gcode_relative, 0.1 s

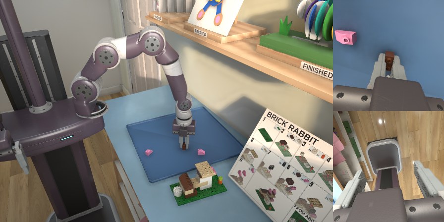R 336 -97 260, 0 0 -100, 0 -100 0, 94. L 203 530 23, 0 0 -100, -56 -83 0, 14. Base. Camera 974 114 742, -78 34 -52, 43 90 -5

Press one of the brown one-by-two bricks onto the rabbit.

T2 G91 G1 X0.9 Y0.2 Z8.9 A-0.1 B0.1 C-0.2 S0.2
